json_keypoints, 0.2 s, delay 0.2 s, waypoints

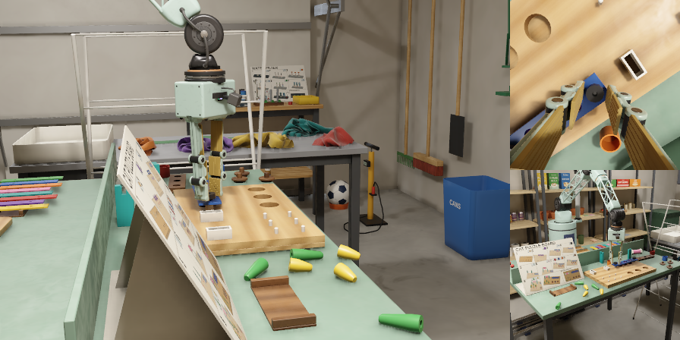R 930 -83 81, 0 0 -100, -71 -70 1, 39. Base. Camera 782 -1412 396, 18 96 -20, 98 -19 -2
{"arm": {"points": [930.2, -82.7, 201.5, 950.6, -62.7, 81.3, 908.9, -103.8, 81.7]}, "base": [0.0, 0.0, 0.000]}

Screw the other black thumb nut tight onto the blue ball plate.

{"arm": {"points": [930.4, -82.5, 201.4, 936.7, -75.6, 81.3, 923.2, -90.4, 81.5]}}
